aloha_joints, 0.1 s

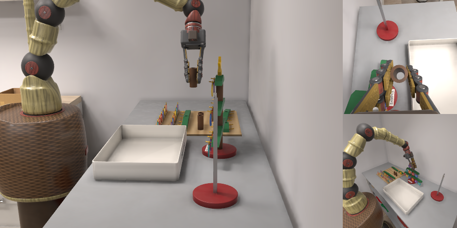R joints 8 19 20 77 -32 68 106, 646 -221 1169, -8 -49 -87, -98 17 -1, 27. Torso joints 269. Base. Camera 472 -1615 1410, 6 96 -26, 100 -7 -3
[0.136, 0.332, 0.355, 1.338, -0.563, 1.183, 1.849, 0.20, 0.269, 0.000, 0.000, 0.000]

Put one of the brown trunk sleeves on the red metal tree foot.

[0.215, 0.364, 0.331, 1.286, -0.570, 1.181, 1.761, 0.16, 0.269, 0.000, 0.000, 0.000]
